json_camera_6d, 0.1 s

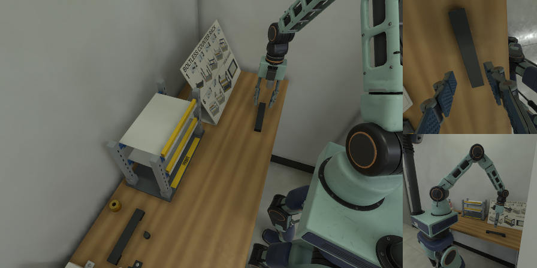R 263 -138 938, -1 72 70, 96 21 -20, 48. Base. Camera 1564, -3 -62 -79
{"arm": {"position": [0.263, -0.138, 0.938], "rotation": [0.290, -0.666, 0.687, 0.957, 0.211, -0.200], "gripper": 0.048}, "base": [0.000, 0.000, 0.000]}

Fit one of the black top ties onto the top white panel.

{"arm": {"position": [0.268, -0.140, 0.942], "rotation": [0.291, -0.671, 0.682, 0.957, 0.211, -0.201], "gripper": 0.048}, "base": [0.000, 0.000, 0.000]}
